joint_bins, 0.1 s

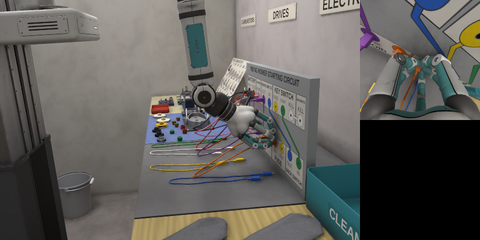R joints 3 78 96 0 -47 108, 692 -34 96, 79 -4 -61, -24 -94 -25, 12, tips 0 -14 142, 10 -4 141, 7 10 141, -5 15 144, -14 -8 144. Torso joints 946. Base. Camera 375 -941 416, 5 97 -25, 100 -6 -6

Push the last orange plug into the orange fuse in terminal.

128 127 129 128 128 128 65 128 128 128 129 127 128 128 128 128 126 129 128 126 128 128 128 128 128 128
